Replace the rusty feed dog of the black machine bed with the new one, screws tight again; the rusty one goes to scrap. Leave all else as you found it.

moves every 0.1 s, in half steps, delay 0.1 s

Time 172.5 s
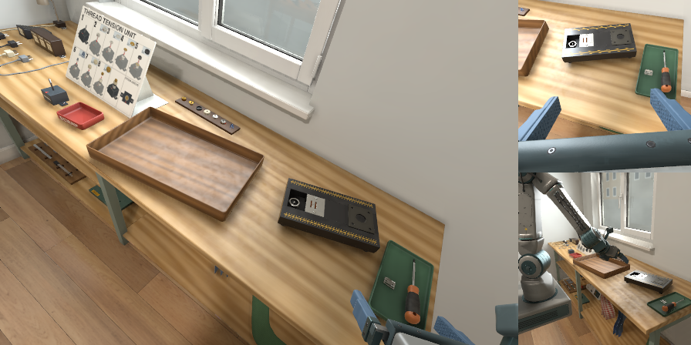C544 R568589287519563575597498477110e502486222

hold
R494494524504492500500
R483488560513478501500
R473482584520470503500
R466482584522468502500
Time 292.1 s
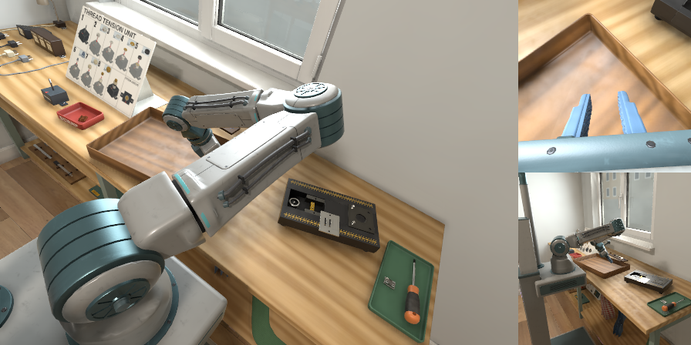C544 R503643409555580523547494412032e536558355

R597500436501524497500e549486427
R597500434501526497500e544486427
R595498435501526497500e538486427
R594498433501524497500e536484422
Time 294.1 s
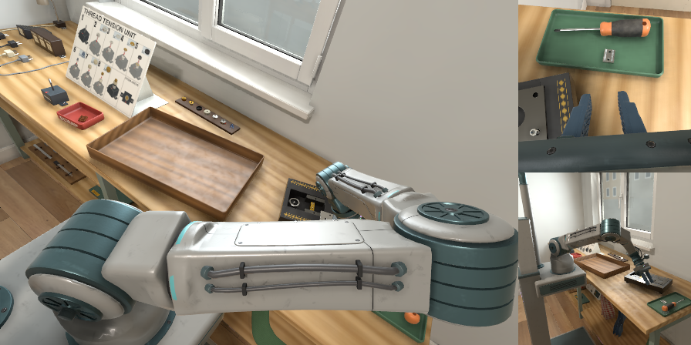C544 R599643344561575474463497407032e559551286

R595522446501524497500e508532488
R586524451501522497500e509536496
R573522461501518497500e509534501
R543512477501510497500e506520504
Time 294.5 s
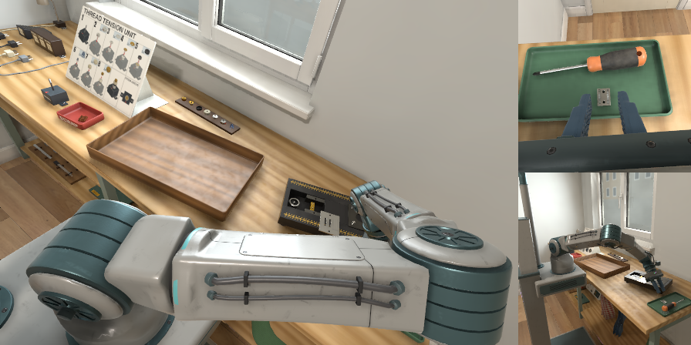C544 R621648331556575464446500416032e560557283

R515504494e503510501
R501498502499500498500
hold
R500504500
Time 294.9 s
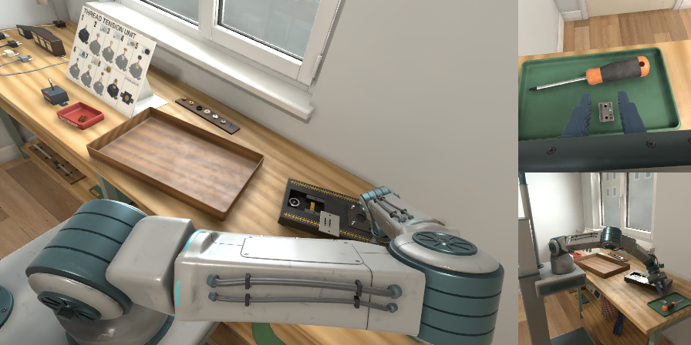C544 R624649329556574462444500417032e561560283

R501530502
R501556502500498500500
R500558500e509542505
R500540500e505530502
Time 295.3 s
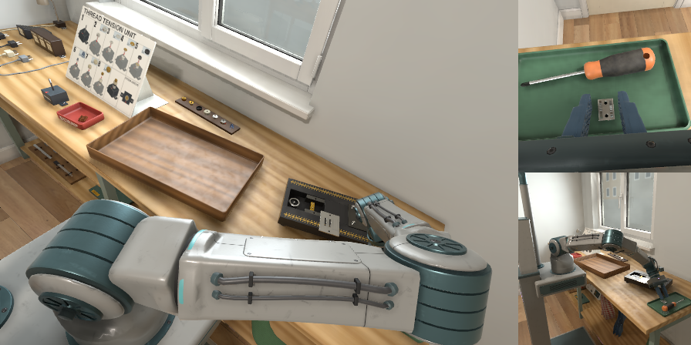C544 R625657330556574462444500417032e562564284

R499520498
hold
hold
hold
R499500503500500500468
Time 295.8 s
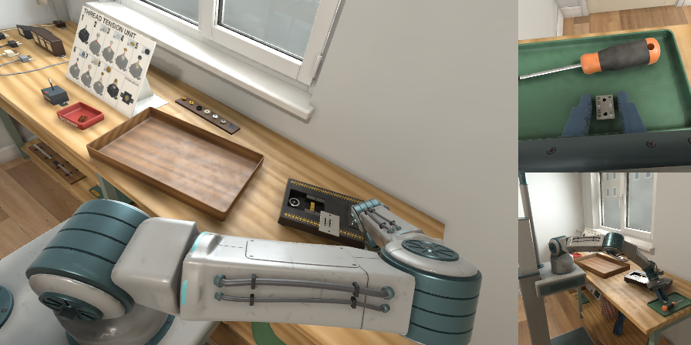C544 R625660329556574463444500417032e563567285

hold
R500500500
hold
R500494500
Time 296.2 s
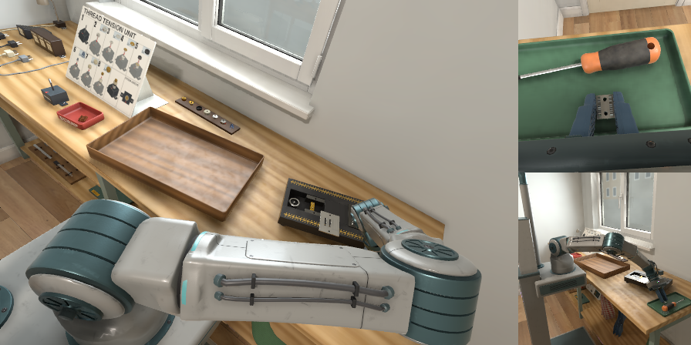C544 R625660330556574463444500417021e563567285

R500484500
R498466505500492500500
R492446514500478500500e488452475
R488436524500466500500e485446467
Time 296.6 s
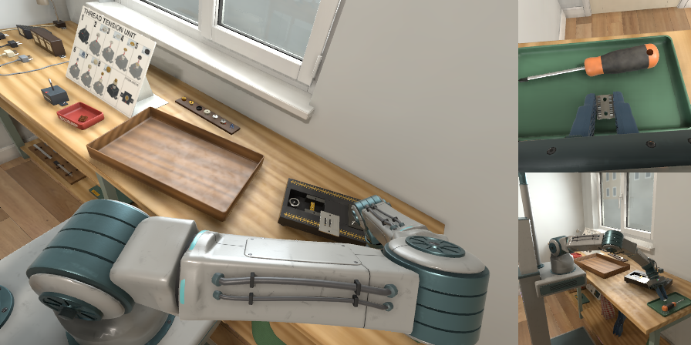C544 R624656331558574465448500415021e562565284

R491438531500462500500e484448470
R496448540500462500500e486458482
R503460551500462500500e489470489
R506472560500462500500
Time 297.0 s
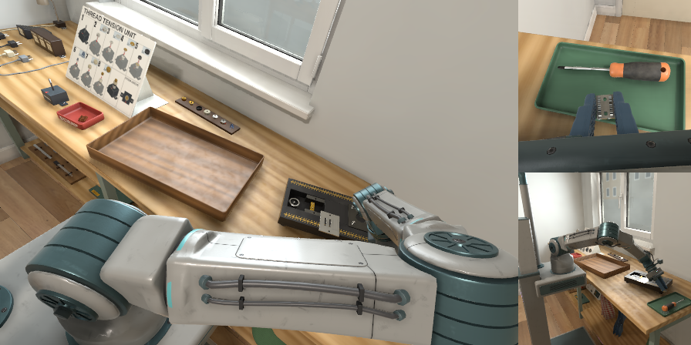C544 R623644338565574481472500404021e559554279

R512484568500460500500
R515492578500460500500e504504516
R519498581500462500500e505510519
R516500580500462500500e506514521
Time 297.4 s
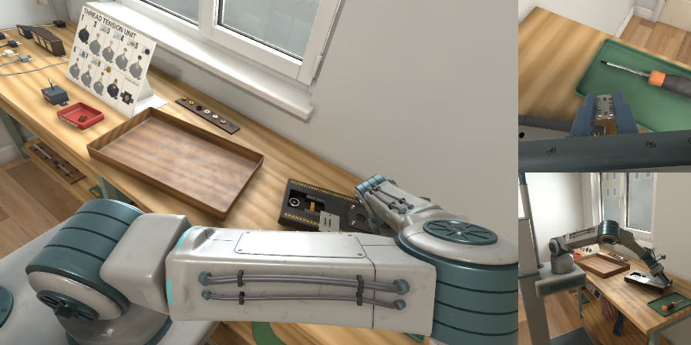C544 R625641350567574497497500400021e559552281

R511500577500462500500e505512519
R500498571502462499500e503506512
R487498561502462499500e501504504
R470500548500460500500e499500492
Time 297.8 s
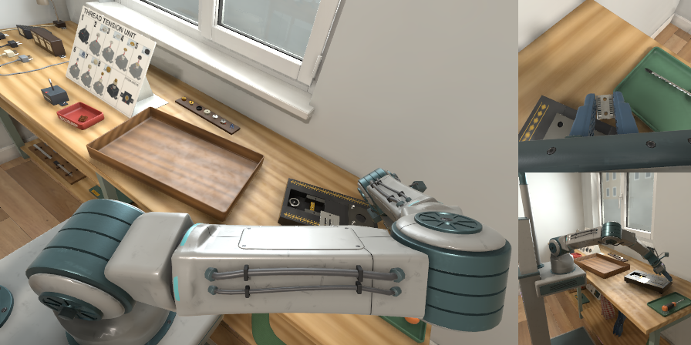C544 R627641368565574518527500404021e560555286

R455500539500462500500
R441500530500462500500
R431500521501462502500
R422500515501460502500e491486467
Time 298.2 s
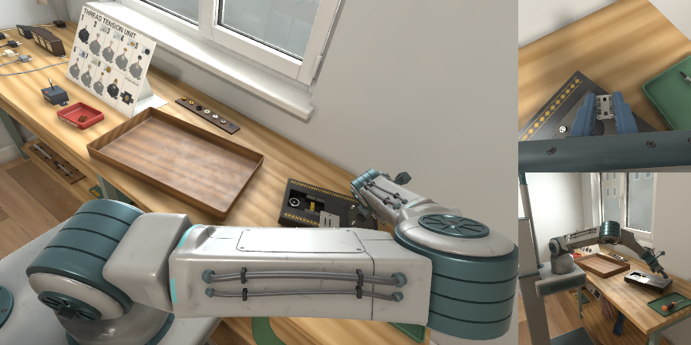C544 R618641375559574533549499413021e559553284

R419500512501462502500
R417500513500462500500
R418500515500462500500
R418502515500460500500
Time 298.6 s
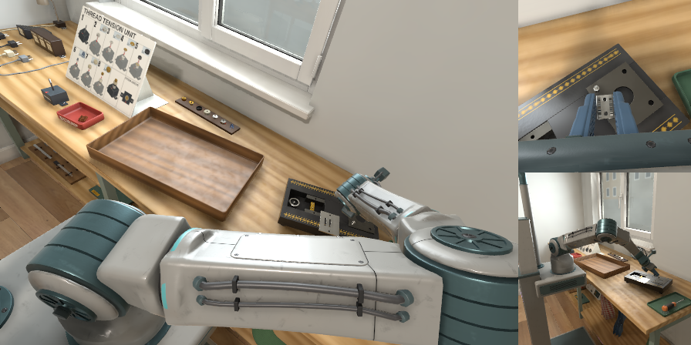C544 R600641378546574549574499432021e557550278

R419502512501462502500e492486486
R422504514501462502500e494488491
R423508517500462500500e496490501
R431520521500462500500e501496514
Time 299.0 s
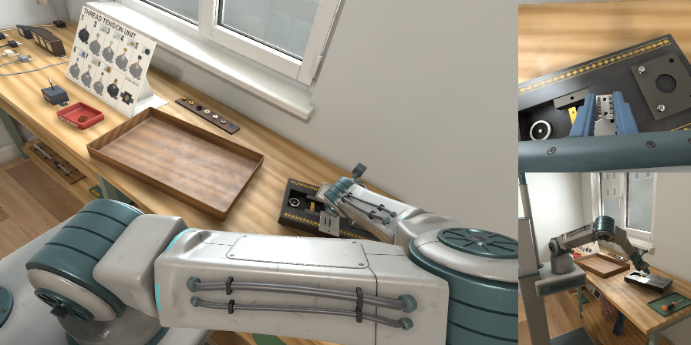C544 R583641381531574560589500455021e556547275

R444534526500462500500e506506528
R462532523500472500500e509510529
R482520514500486500500e505506517
Re501500504
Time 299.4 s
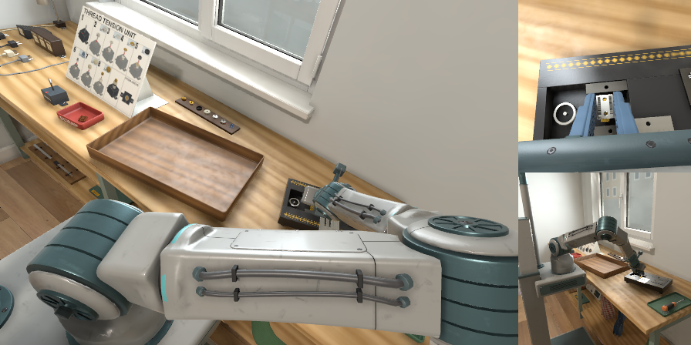C544 R573647386517574565597499476021e557548279

hold
R502498499
R502502499
R502508499500498500500
R500514500
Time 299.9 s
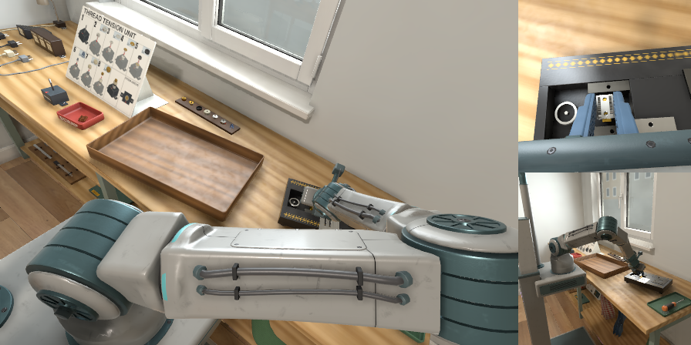C544 R573647386516574565597499477021e557548280

R500514500
R500512500
R500508500
R500508500
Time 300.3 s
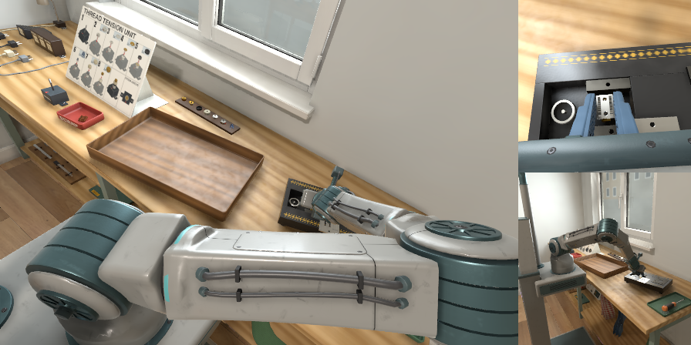C544 R573650386516574565597499478021e558551280

R500506500
R500504500
R500504500
hold
hold
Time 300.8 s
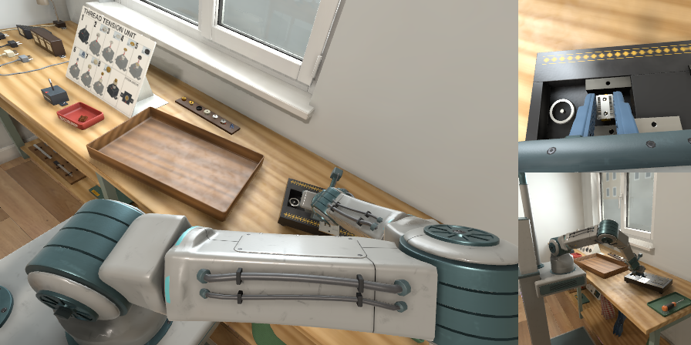C544 R573651386516574565597499478021e558552280

R500504500500500500510
hold
hold
hold
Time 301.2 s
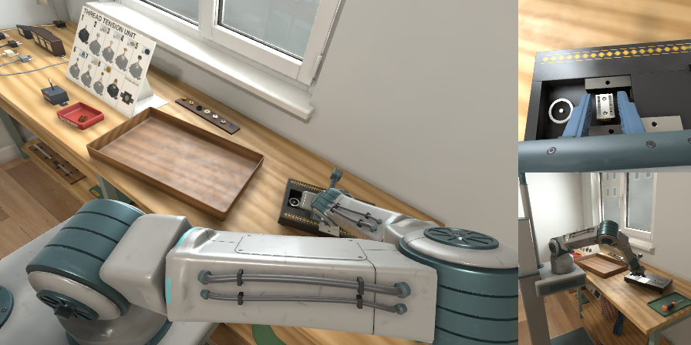C544 R573652386516574566597499478031e559553279

R500494500
R500488500
R498476501
R498460501
R500440500
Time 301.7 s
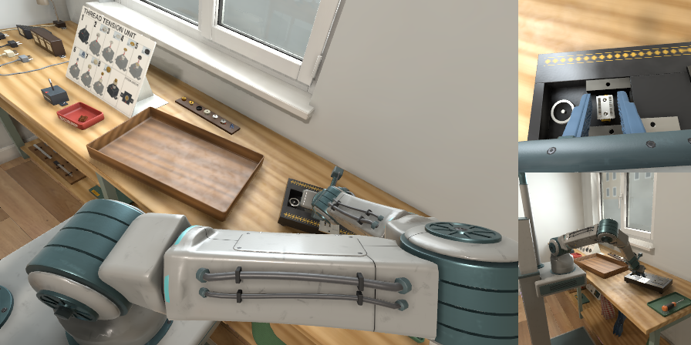C544 R573649386516574566597499478031e558550280

R500420500
R500428500
R498460501
hold
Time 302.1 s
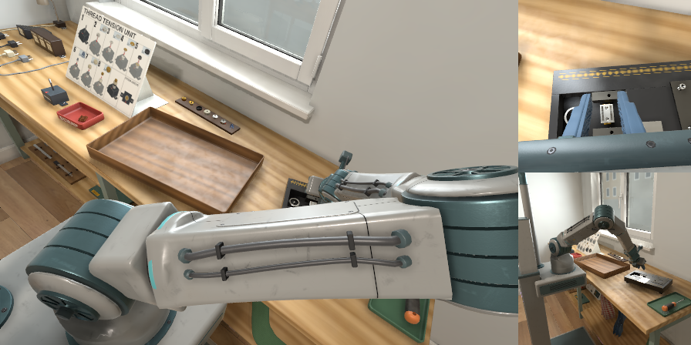C544 R573635386516574566597499478031e551534283

hold
hold
R502502499498502501500
R502506499498508505500
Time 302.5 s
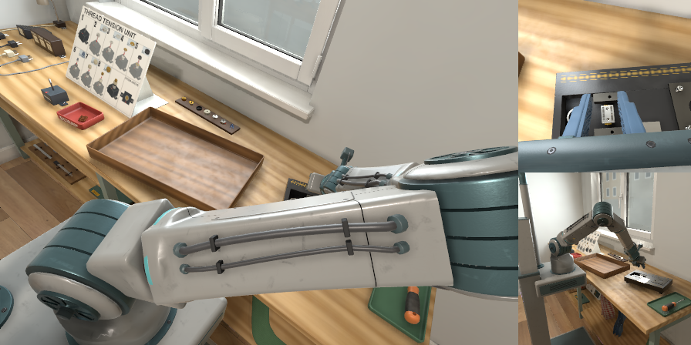C544 R573634386516574566597499478031e550532283

R502512499496516512500
R503520497496524517500
R504526494494532522500
R505532490491540527500
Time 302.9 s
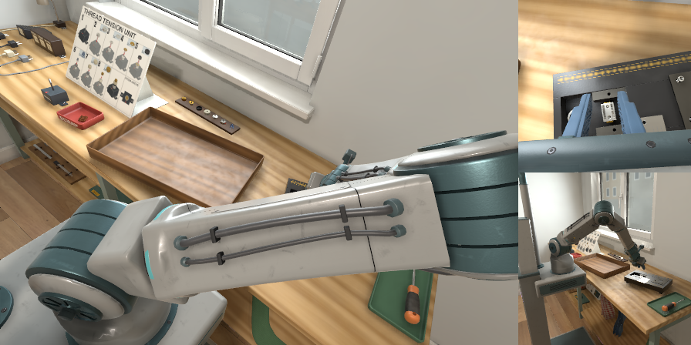C544 R573636385517576562594506468031e550531287

R505534490491550531500
R506536487490558534500
R508536482490566534500e491490555
R508532482489574532500e487488561
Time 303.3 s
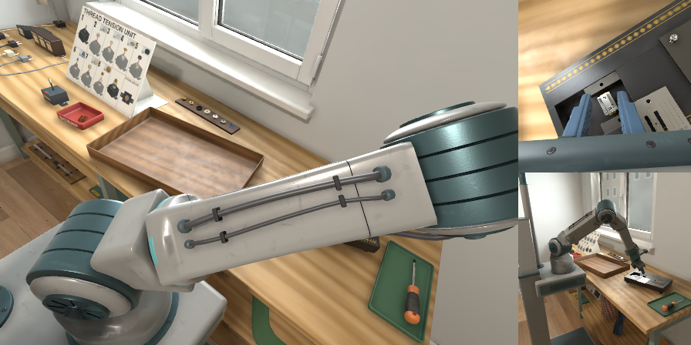C544 R574643383519584551575522437031e549529296

R508530477489580532500e482486565
R509524475488586530500e475484568
R512520470489590528500e474486564
R517520461490592523500e476490559
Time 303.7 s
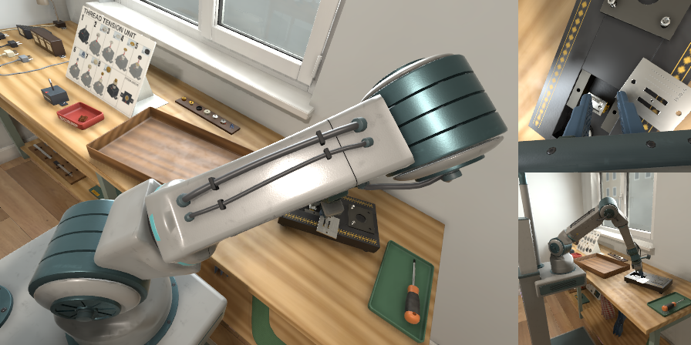C544 R576649379522592534523528407030e545526308

R522520453489592521500e480492553
R525518447490590519500e482496548
R522512446491588516500e483498543
R517506450492586514500e483498539
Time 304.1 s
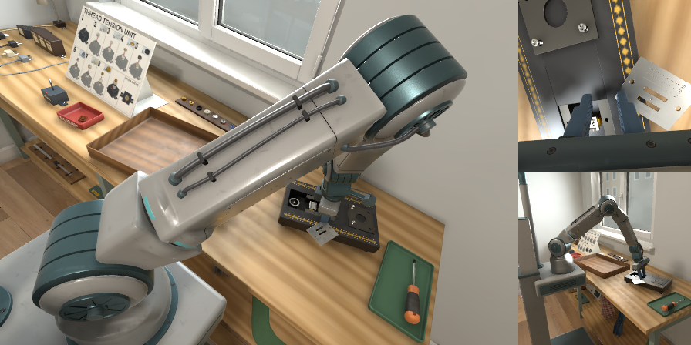C544 R580649373523596515465523409030e540523318

R511498461494582513500e482498535
R507490474498578511500e481496533
R503482486500574511500e479494530
R500480496502568510500e480492527
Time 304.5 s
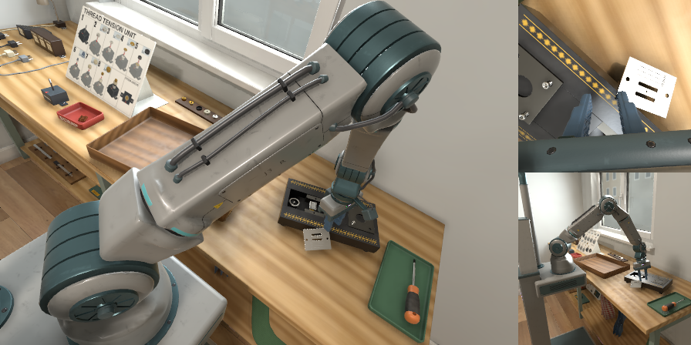C544 R583648364515599498414513451031e536522325

R497478503504562511500e481492523
R495478509506554510500e484492519
R496478512507546508500e484494515
R497480514507540506500e487494511
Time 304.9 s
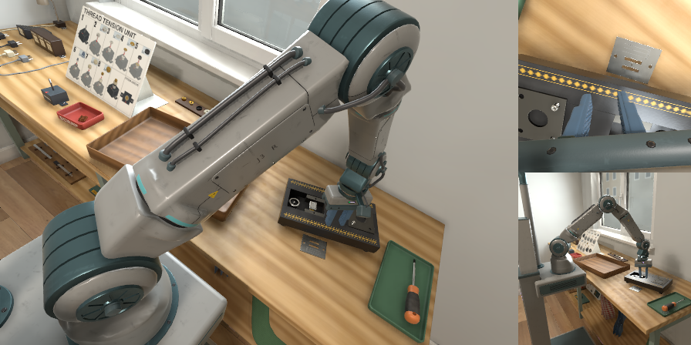C544 R582644364506600496400506495031e532521330

R497482514507532506500e489496511
R499486513504524505500
R499492509503516503500
R500496504503510501500
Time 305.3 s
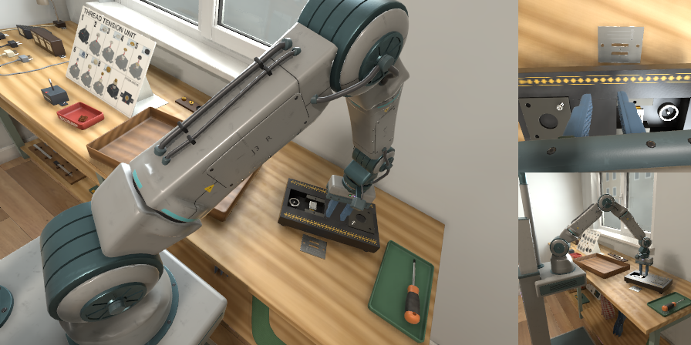C544 R582640367501600500402501519031e529520332

R500498500
hold
hold
R500500500500498500540
R500500500500500500540
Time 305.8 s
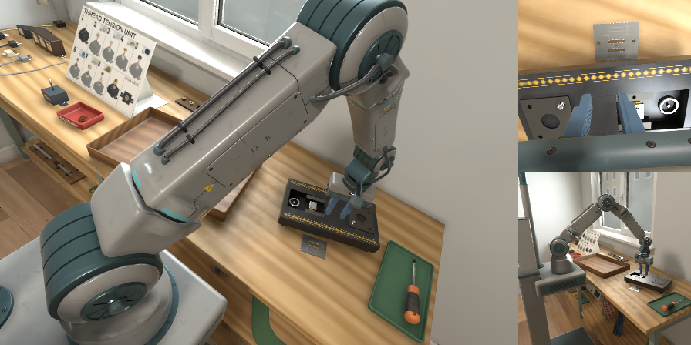C544 R582640368501600501403501523031e529519332

R500500500500500500540
R500500500500500500518
hold
hold
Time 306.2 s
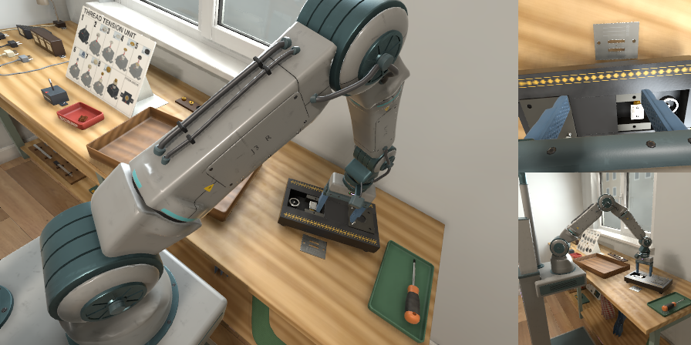C544 R582640368501600501403501523088e529519332

R492504490
R469516459498504501500
R450532432499506503500
R452558437
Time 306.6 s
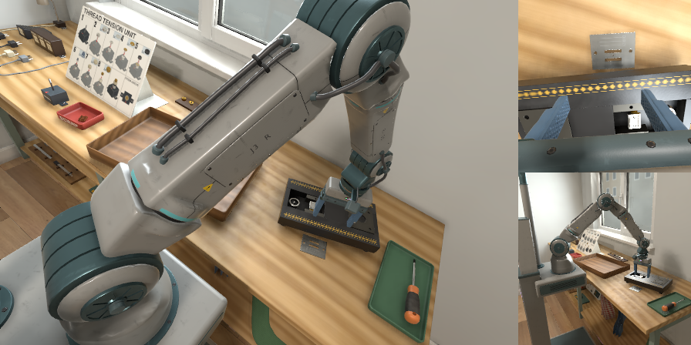C544 R578642362500600500403500525088e529518331

R469580459500504500500
R485588482500502500500
R495576493
R499550498
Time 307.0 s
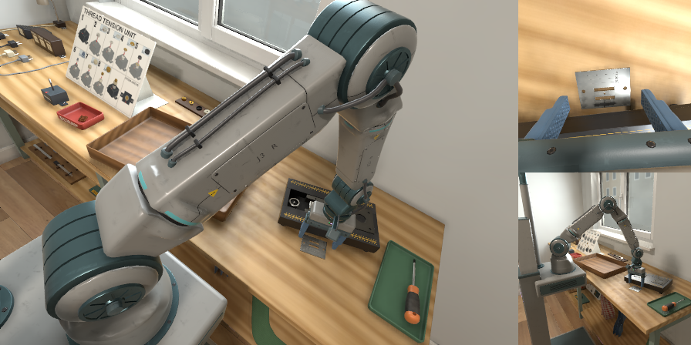C544 R572658355500600500404500527088e533522330

R500526500
R501510502
R500506500
hold
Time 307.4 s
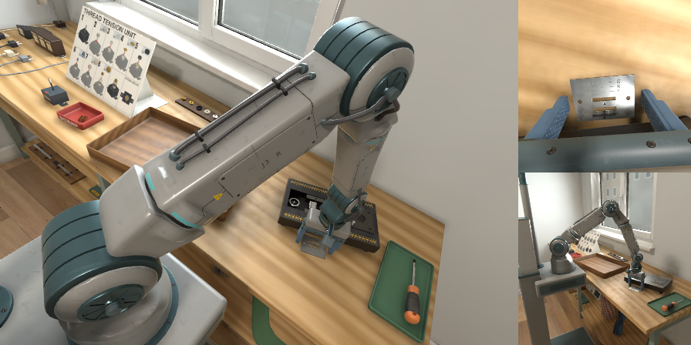C544 R572663355500600500404500527088e536527332

R500500500
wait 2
R500500500500500500460
R500500500500500500460
R500500500500500500460
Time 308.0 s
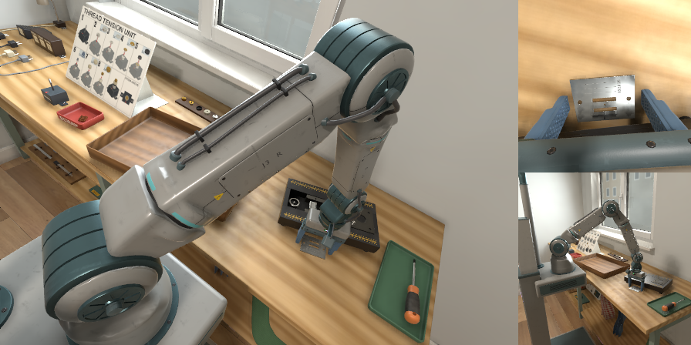C544 R572663355500600500404500527088e536528332

R500500500500500500490
R501498497500500500490
R499498492500500500490
R497492486
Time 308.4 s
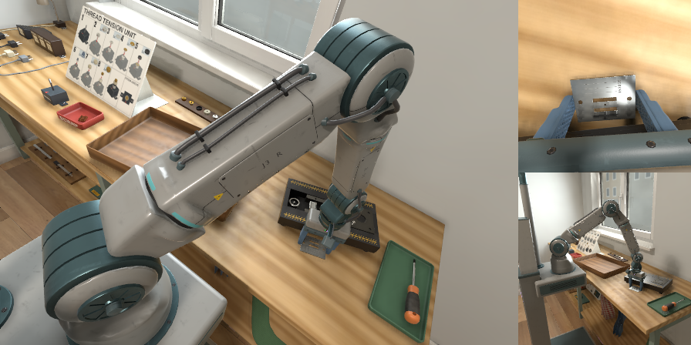C544 R572663355500600500404500527074e536528332

R495480483
R496458484
R498428490
R499410503500496500500
